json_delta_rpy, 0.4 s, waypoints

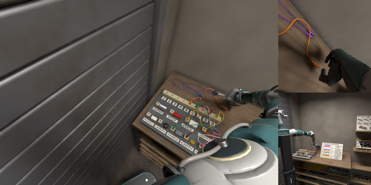R 238 -779 886, -30 -13 -95, 41 -91 0, 11, tips 18 28 106, 18 66 108, 6 43 74, -10 40 66, -21 39 60. Base. Head -25 52. Camera 119 -40 1593, 56 -26 -79, -42 -91 0

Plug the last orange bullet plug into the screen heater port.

{"arm": {"position": {"x": 5.9, "y": 4.4, "z": -40.5}, "rotation": {"roll": -0.1, "pitch": 0.0, "yaw": 0.0}, "thumb": {"thumb_x": 0.0, "thumb_y": -0.2, "thumb_z": 0.0}, "index": {"index_x": -0.3, "index_y": 0.1, "index_z": -0.2}, "middle": {"middle_x": 0.0, "middle_y": 0.7, "middle_z": -0.7}, "ring": {"ring_x": 0.0, "ring_y": -0.1, "ring_z": 0.0}, "little": {"little_x": 0.2, "little_y": 0.0, "little_z": 0.0}}, "head": {"pan": 0.1, "tilt": 0.0}}
